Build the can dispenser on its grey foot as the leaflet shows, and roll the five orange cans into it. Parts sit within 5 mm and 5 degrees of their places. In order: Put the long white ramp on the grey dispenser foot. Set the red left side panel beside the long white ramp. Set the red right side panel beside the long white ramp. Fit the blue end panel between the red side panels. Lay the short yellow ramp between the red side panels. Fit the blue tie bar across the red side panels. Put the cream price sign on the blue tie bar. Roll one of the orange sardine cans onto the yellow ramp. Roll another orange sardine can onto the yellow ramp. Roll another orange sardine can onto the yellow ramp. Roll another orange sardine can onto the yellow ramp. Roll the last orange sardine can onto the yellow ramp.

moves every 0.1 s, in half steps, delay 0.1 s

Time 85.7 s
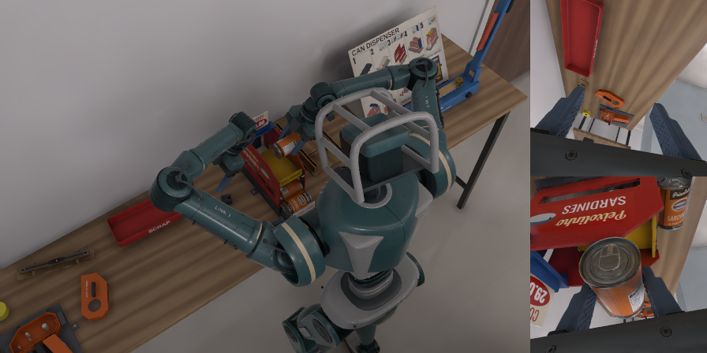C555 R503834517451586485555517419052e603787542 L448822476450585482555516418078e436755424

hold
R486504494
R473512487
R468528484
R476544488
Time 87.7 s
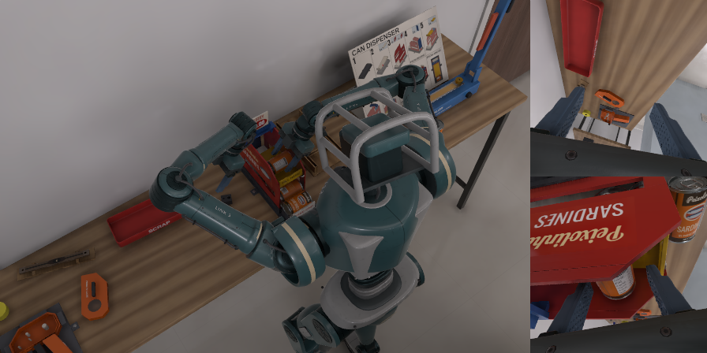C555 R498848514451586484555516418064e597793543 L448822476450585482555516418078e436755424

R564436577512506469500e524442495
R583448597515508460500e529444493
R594458599517508458503e529452491
R607472595518508455500
R620488590520508454506
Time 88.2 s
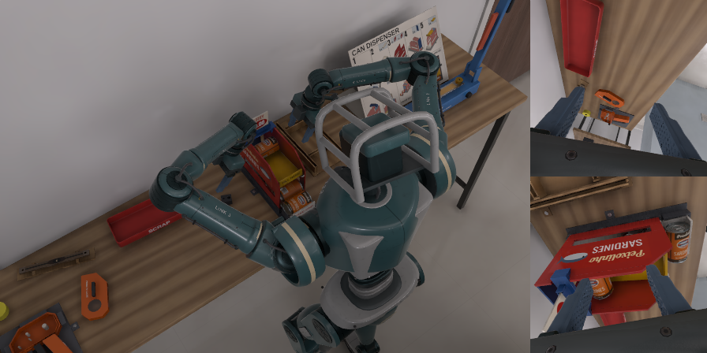C555 R515832532474597497554512417064e604780542 L448822476450585482555516418078e436755424

R630506578521508452500
R634520567521510452509
R638528557519510453500
R639532555519508453503e547504488
R640536550520508454500e544506487
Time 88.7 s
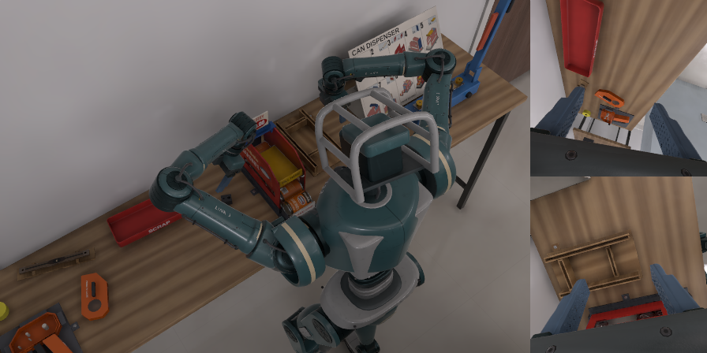C555 R547833551514598514551505414073e614777539 L448822476450585482555516418078e436755424

R636540545520508454500e544512487
R636546537519508457500e546524486
R634552531517508458503e542524486
R632558522518508461500
R627562515516506462500
